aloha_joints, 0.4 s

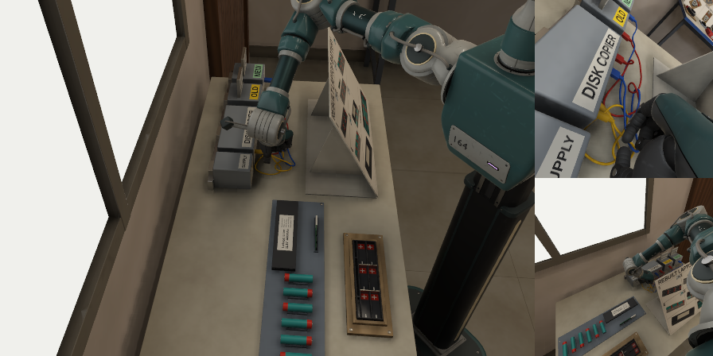R joints 35 88 -74 115 -116 93 -7, 246 -458 58, 0 1 -100, -75 -67 0, 0, tips 18 36 104, 19 57 106, 6 43 72, -10 40 64, -21 39 58. Torso joints 740. Base. Camera 826 383 1012, -39 -58 -71, -83 56 1
[0.616, 1.528, -1.291, 2.009, -2.018, 1.631, -0.124, 0.00, 0.018, 0.036, 0.104, 0.019, 0.057, 0.106, 0.006, 0.043, 0.072, -0.010, 0.040, 0.064, -0.021, 0.039, 0.058, 0.740, 0.000, 0.000, 0.000]

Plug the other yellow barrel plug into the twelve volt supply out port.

[0.592, 1.448, -1.305, 1.938, -2.043, 1.613, -0.093, 0.05, 0.018, 0.033, 0.107, 0.018, 0.060, 0.107, 0.006, 0.044, 0.075, -0.010, 0.040, 0.066, -0.021, 0.039, 0.060, 0.741, 0.000, 0.000, 0.000]
